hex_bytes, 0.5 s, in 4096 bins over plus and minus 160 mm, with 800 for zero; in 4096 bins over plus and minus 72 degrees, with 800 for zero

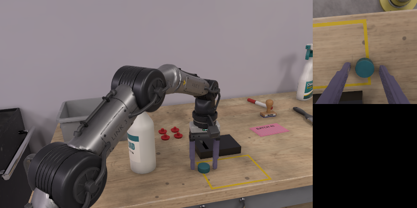R 121 468 681, 0 100 0, -100 0 -1, 55. Camera 487, -2 36 93, 100 5 0

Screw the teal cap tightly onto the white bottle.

800800818800800800B33
